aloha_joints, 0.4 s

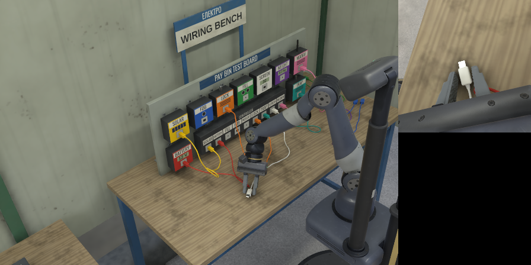R joints -28 29 100 36 59 -116, 348 281 16, -26 43 -86, 85 53 1, 28. Torso joints 406. Base. Camera -602 1150 1242, 67 -46 -58, -62 -78 -8
[-0.488, 0.506, 1.746, 0.633, 1.023, -2.018, 0.25, 0.406, 0.000, 0.000, 0.000]

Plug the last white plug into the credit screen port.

[-0.487, 0.506, 1.750, 0.631, 1.013, -2.023, 0.00, 0.405, 0.000, 0.000, 0.000]
